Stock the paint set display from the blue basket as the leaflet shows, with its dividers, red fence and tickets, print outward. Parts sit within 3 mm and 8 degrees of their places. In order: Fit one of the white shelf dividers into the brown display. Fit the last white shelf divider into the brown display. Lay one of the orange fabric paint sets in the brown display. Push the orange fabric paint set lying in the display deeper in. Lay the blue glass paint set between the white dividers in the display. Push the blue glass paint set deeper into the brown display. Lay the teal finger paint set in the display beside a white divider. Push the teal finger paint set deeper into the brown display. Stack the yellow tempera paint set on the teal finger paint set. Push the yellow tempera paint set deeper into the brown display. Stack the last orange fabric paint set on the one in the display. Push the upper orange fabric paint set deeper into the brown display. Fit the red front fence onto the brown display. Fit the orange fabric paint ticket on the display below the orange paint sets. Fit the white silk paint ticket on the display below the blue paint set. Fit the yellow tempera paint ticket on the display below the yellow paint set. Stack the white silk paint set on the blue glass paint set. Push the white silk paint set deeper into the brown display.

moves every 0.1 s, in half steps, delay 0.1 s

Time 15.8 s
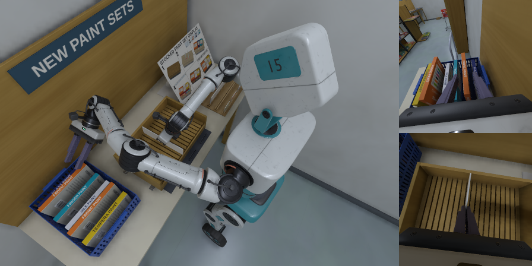C559 R465738378464591521551500586003e536660420 L383710332457557430415500552045e456659320

R502514500
R500504500
R500500500
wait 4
R498500502
R494502501
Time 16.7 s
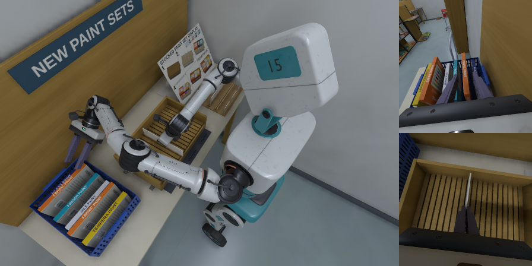C559 R465740378464591521551500586003e536661420 L383710332457557430415500552045e456659320

R490504501498498500500
R488504501
R492504503
R496508502
R498508500
